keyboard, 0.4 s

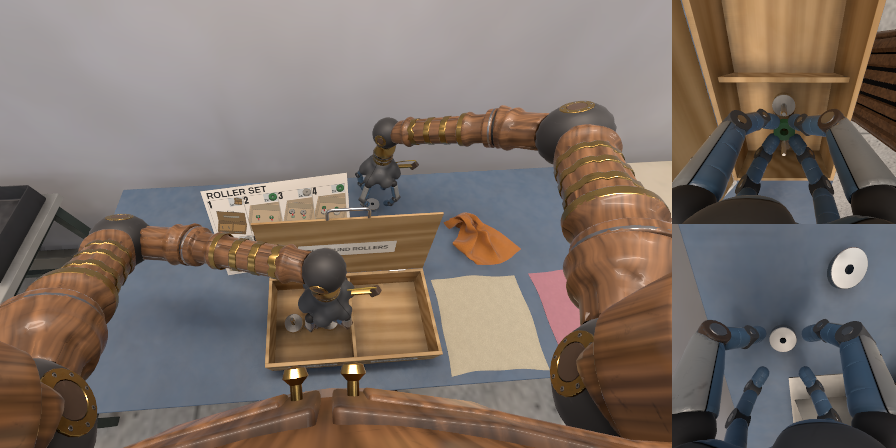R 141 844 632, 0 100 0, -66 0 -75, 76, tips 0 -48 179, 48 0 179, 0 48 179, -48 0 179. L -21 781 200, 0 100 0, 75 0 -66, 25, tips 0 22 179, 22 0 179, 0 -23 179, -24 0 178. Base. Camera 924, 0 86 52, 100 0 0

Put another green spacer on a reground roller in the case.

R> a1 f7 w1 L> f5 x15
